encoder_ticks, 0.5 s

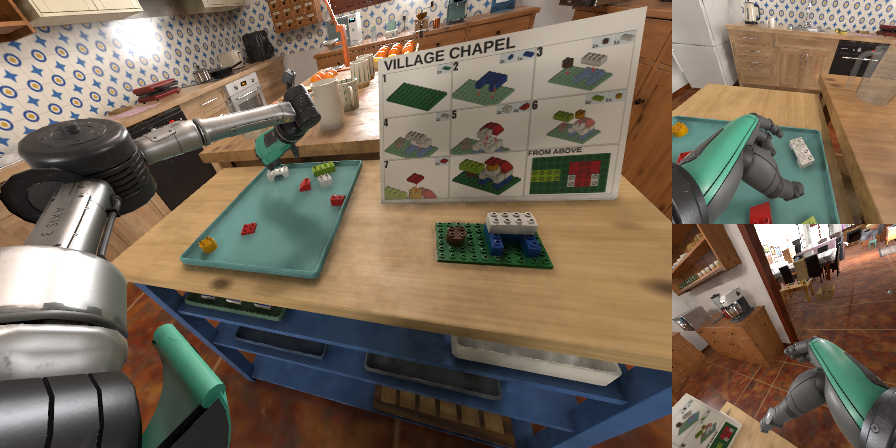R joints 43 109 32 119 -90 82 -65, 467 -318 424, 72 43 -54, 50 -86 -1, 96, tips 15 -12 123, 21 106 124, 4 106 125, -13 107 122, -28 104 102. L joints 136 62 -126 78 -127 95 -22, 603 605 88, 47 44 -77, 67 -74 -1, 52, tips 15 -1 124, 15 -92 125, 6 -44 74, -10 -40 66, -22 -39 59. Torso joints 109. Base. Head 38 25. Camera 213 57 345, 54 56 -63, 58 -79 -19
2539,3283,2408,3407,1029,2982,1311,96,15,-12,123,21,106,124,4,106,125,-13,107,122,-28,104,102,3598,2756,614,2936,608,3133,1796,52,15,-1,124,15,-92,125,6,-44,74,-10,-40,66,-22,-39,59,109,0,0,2048,2479,2333

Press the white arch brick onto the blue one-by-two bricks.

2537,3282,2407,3408,1027,2982,1312,96,15,-12,123,21,106,124,4,106,125,-13,107,122,-28,104,102,3529,2731,634,2808,607,3074,1781,52,15,-1,124,15,-93,125,6,-44,74,-10,-40,66,-21,-39,59,110,0,0,2048,2479,2333
